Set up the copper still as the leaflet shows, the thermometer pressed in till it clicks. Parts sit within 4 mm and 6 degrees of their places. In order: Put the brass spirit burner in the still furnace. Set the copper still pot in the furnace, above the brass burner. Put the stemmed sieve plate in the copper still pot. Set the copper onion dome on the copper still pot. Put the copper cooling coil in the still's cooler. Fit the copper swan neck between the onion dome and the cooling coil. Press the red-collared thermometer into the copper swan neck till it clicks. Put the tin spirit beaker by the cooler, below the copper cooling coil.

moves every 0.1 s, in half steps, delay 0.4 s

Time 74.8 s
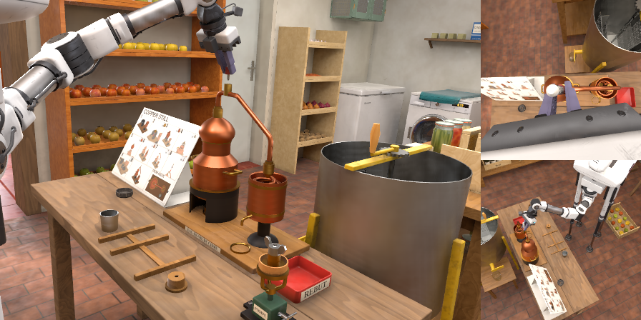C516 R495521551533585541578500437016e403513493

R500514500
R500510500
hold
hold
hold
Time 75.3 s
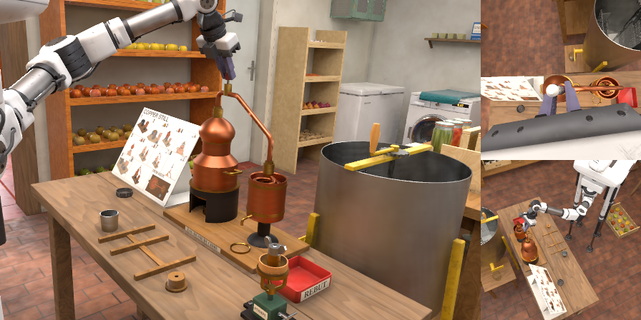C516 R495525551533585541578500437016e401516494

R500506500
R501512501497500500500
R501516501
R501518501
R501518501
hold
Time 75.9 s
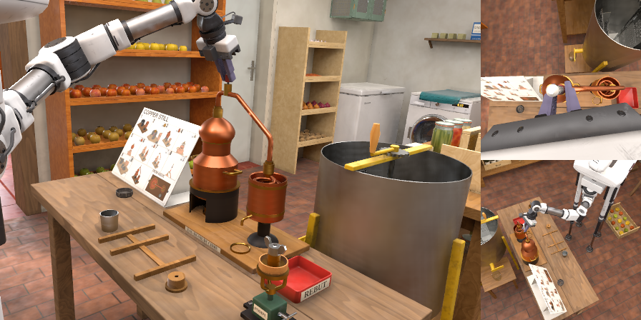C516 R495526551533585541578500437016e401516495

hold
R501504501
R500500500499500501529
hold
hold
hold
